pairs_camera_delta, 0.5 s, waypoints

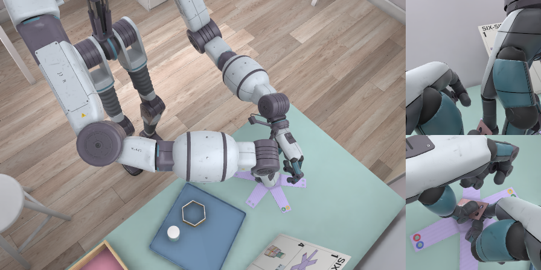R 169 123 1166, -43 0 90, 68 66 32, 0, tips 44 96 117, 41 136 150, 7 50 80. L 273 147 1143, -11 89 43, -61 -41 68, 27, tips 24 -26 132, 25 -92 135, 9 -54 93. Base. Camera 1932, 6 -47 -88

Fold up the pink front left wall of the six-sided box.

R: position x=+0 y=+1 z=+5 rotation rx=-0.2 ry=-2.3 rz=-0.1 thumb thumb_x=+0 thumb_y=+1 thumb_z=+0 index index_x=-4 index_y=+1 index_z=+0 middle middle_x=+0 middle_y=+0 middle_z=+0 | L: position x=+2 y=+2 z=+3 rotation rx=+0.6 ry=-0.9 rz=-0.6 grip=+10 thumb thumb_x=+2 thumb_y=+10 thumb_z=+5 index index_x=+0 index_y=+0 index_z=+0 middle middle_x=+0 middle_y=+0 middle_z=+0 | base forward=+0 left=+0 turn_left=+0.0
